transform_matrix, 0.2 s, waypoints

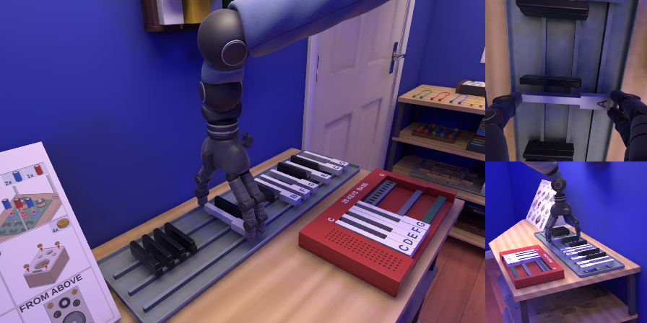R 884 -4 46, 0 1 -100, -100 -5 0, 140, tips 0 -82 177, 15 81 179, -15 81 178. Base. Camera 442 356 438, 66 -61 -43, -69 -72 -3
matrix: 0.054 -0.999 0.002 0.884 -0.999 -0.054 0.005 -0.004 -0.005 -0.003 -1.000 0.046; gripper: 0.140; thumb: 0.000 -0.082 0.177; index: 0.015 0.081 0.179; middle: -0.015 0.081 0.178
base: 0.000 0.000 0.000

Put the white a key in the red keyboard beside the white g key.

matrix: 0.054 -0.999 0.004 0.872 -0.998 -0.054 0.006 -0.004 -0.006 -0.004 -1.000 0.061; gripper: 0.124; thumb: 0.000 -0.072 0.179; index: 0.015 0.073 0.180; middle: -0.015 0.073 0.180
